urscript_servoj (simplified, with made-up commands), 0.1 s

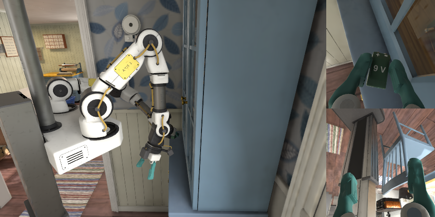R joints 25 39 -8 142 -2 23 -21, 172 -279 162, -40 14 -91, -17 -98 -7, 72. L joints -14 92 48 67 49 -65 121, 553 -121 117, 75 16 -64, 20 -98 0, 24. Torso joints 898. Camera -203 -749 653, 68 65 -35, 68 -73 -3
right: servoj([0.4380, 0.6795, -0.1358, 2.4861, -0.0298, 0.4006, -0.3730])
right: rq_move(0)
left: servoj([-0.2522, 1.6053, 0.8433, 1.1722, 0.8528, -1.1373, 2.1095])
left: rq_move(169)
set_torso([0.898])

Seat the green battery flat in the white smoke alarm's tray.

left: servoj([-0.2391, 1.5827, 0.8463, 1.2096, 0.8551, -1.1557, 2.1181])
left: rq_move(212)
